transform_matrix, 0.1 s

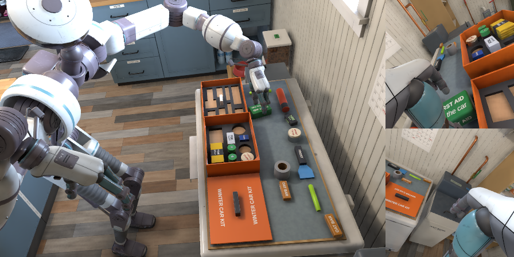R 426 -503 417, 0 -1 -100, 100 0 0, 119, tips 21 -14 152, 30 130 154, 6 130 155. L 767 252 55, 8 -17 -98, -45 87 -19, 47, tips 22 -12 153, 22 -103 155, 8 -54 93. Base. Camera 801 -865 1018, -22 69 -69, 97 19 -13
right matrix: -0.001 1.000 0.002 0.426 1.000 0.001 -0.007 -0.503 -0.007 0.002 -1.000 0.417; gripper: 0.119; thumb: 0.021 -0.014 0.152; index: 0.030 0.130 0.154; middle: 0.006 0.130 0.155
left matrix: -0.891 -0.448 0.075 0.767 -0.454 0.875 -0.170 0.252 0.010 -0.186 -0.983 0.055; gripper: 0.047; thumb: 0.022 -0.012 0.153; index: 0.022 -0.103 0.155; middle: 0.008 -0.054 0.093
base: 0.000 0.000 0.000

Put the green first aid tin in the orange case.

right matrix: -0.001 1.000 0.003 0.426 1.000 0.001 -0.007 -0.503 -0.007 0.003 -1.000 0.418
left matrix: -0.891 -0.448 0.077 0.767 -0.455 0.874 -0.169 0.252 0.008 -0.186 -0.983 0.043; gripper: 0.046; middle: 0.008 -0.054 0.094
